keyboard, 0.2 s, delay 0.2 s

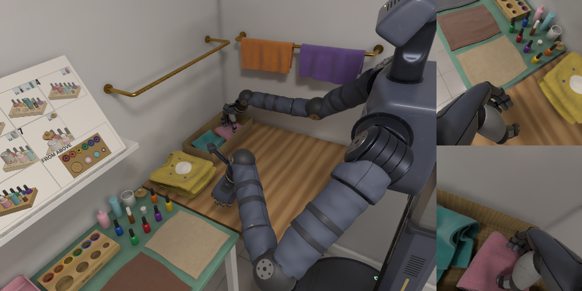R -9 818 1311, -7 100 -5, -58 0 82, 54, tips 15 12 125, 21 82 125, 4 81 125, -13 82 121, -28 84 109. L -39 727 773, 6 68 73, 62 -60 51, 32, tips 15 -23 124, 21 -70 125, 4 -70 125, -13 -70 122, -28 -73 109. Base. Camera 858, -5 58 82, 100 8 0

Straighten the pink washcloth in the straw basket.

R> a6 s4
